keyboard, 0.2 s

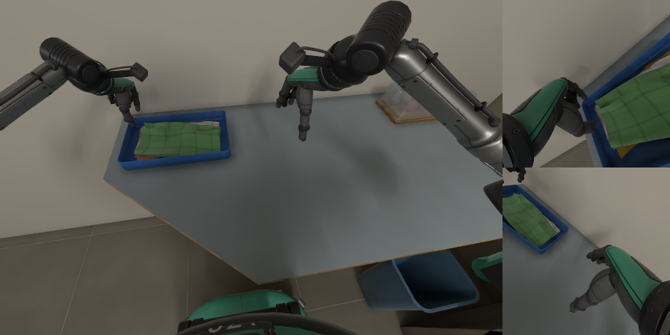R 95 292 364, -8 100 -2, -30 0 95, 96, tips 15 -12 123, 21 104 125, 4 106 125, -13 106 122, -28 104 102. L -326 373 469, -7 100 -1, 12 0 -99, 33, tips 15 -14 124, 15 -80 125, 6 -44 74, -10 -41 66, -22 -39 59. Base. Head -9 46. Camera 472, 1 80 61, 100 -2 0

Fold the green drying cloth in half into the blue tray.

L> a1 f5 x5 thumb 0 -1 0 index 0 1 0 middle -1 0 1 ring 0 1 1
